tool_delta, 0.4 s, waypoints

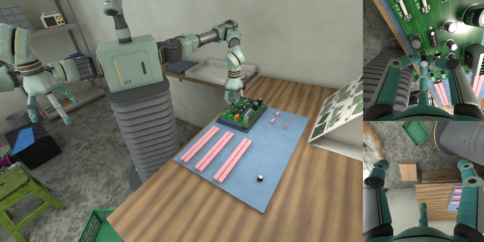R -468 306 531, 0 100 0, 96 0 28, 142, tips 0 -82 147, 71 41 147, -71 41 147. L 219 545 870, -1 100 -2, 86 0 -51, 13, tips 0 15 146, 13 -7 146, -12 -7 146. Base. Camera 624, -7 59 80, 99 12 0

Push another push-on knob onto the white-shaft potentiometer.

R500499500 L500500516500500500487t500487493i489507494m513510492 B500500500
